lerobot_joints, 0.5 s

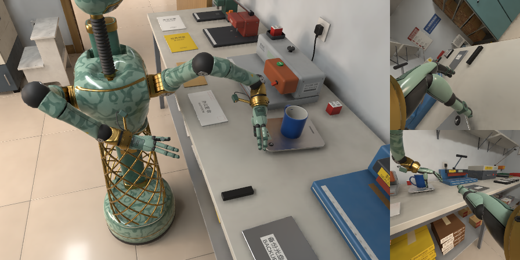R joints 134 5 46 124 -36 29 36, 295 138 55, -31 69 -65, 81 55 20, 25, tips 47 87 63, 23 121 81, 4 128 85. L joints 139 23 -71 92 -87 82 55, 363 453 66, 33 -3 -94, -93 19 -33, 81, tips 9 10 103, 17 -88 105, 3 -90 105. Torso joints 512. Camera 994 68 775, -71 18 -68, 25 97 0
{"right_j1.pos": 133.5, "right_j2.pos": 4.9, "right_j3.pos": 46.0, "right_j4.pos": 124.0, "right_j5.pos": -36.2, "right_j6.pos": 28.6, "right_j7.pos": 35.8, "right_grip.pos": 31, "right_thumb_x.pos": 46.7, "right_thumb_y.pos": 87.1, "right_thumb_z.pos": 62.9, "right_index_x.pos": 22.8, "right_index_y.pos": 120.6, "right_index_z.pos": 81.0, "right_middle_x.pos": 3.8, "right_middle_y.pos": 128.4, "right_middle_z.pos": 85.5, "left_j1.pos": 139.1, "left_j2.pos": 23.4, "left_j3.pos": -71.4, "left_j4.pos": 92.1, "left_j5.pos": -86.7, "left_j6.pos": 81.7, "left_j7.pos": 55.3, "left_grip.pos": 100, "left_thumb_x.pos": 8.6, "left_thumb_y.pos": 10.2, "left_thumb_z.pos": 102.9, "left_index_x.pos": 17.4, "left_index_y.pos": -87.7, "left_index_z.pos": 104.7, "left_middle_x.pos": 3.4, "left_middle_y.pos": -89.6, "left_middle_z.pos": 105.3, "t1.pos": 512.4}

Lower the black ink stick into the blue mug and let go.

{"right_j1.pos": 133.8, "right_j2.pos": 4.6, "right_j3.pos": 46.1, "right_j4.pos": 124.1, "right_j5.pos": -35.9, "right_j6.pos": 28.8, "right_j7.pos": 35.7, "right_grip.pos": 31, "right_thumb_x.pos": 47.6, "right_thumb_y.pos": 86.7, "right_thumb_z.pos": 62.9, "right_index_x.pos": 22.9, "right_index_y.pos": 120.5, "right_index_z.pos": 80.8, "right_middle_x.pos": 3.4, "right_middle_y.pos": 128.6, "right_middle_z.pos": 85.9, "left_j1.pos": 124.8, "left_j2.pos": 16.7, "left_j3.pos": -62.8, "left_j4.pos": 65.5, "left_j5.pos": -90.6, "left_j6.pos": 76.1, "left_j7.pos": 101.3, "left_grip.pos": 100, "left_thumb_x.pos": 12.2, "left_thumb_y.pos": 10.1, "left_thumb_z.pos": 103.3, "left_index_x.pos": 17.3, "left_index_y.pos": -89.2, "left_index_z.pos": 104.1, "left_middle_x.pos": 2.9, "left_middle_y.pos": -89.5, "left_middle_z.pos": 105.2, "t1.pos": 512.4}
